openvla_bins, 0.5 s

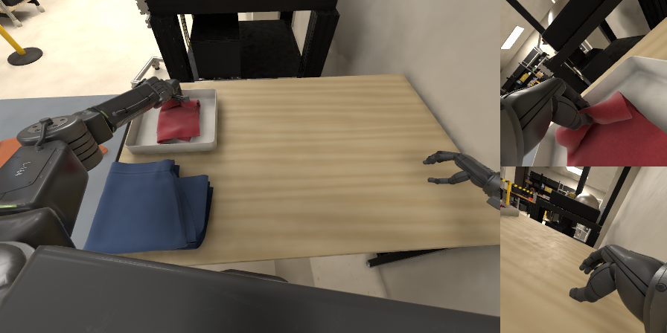R 503 12 580, -40 19 90, -7 -98 17, 37, tips 13 15 105, 17 64 106, 4 64 106, -11 64 102, -23 66 92. L -271 -262 802, -2 26 97, 5 96 -26, 3, tips 10 -28 105, 19 -42 106, 3 -44 108, -11 -40 103, -23 -39 92. Base. Head 8 58. Camera 601, 0 -53 -85

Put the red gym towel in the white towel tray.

128 128 128 128 128 128 117 128 128 128 128 128 128 128 128 128 128 128 128 128 128 128 76 148 115 128 119 111 0 128 128 128 128 128 128 128 128 128 128 128 128 128 128 128 130 129 110 128 128
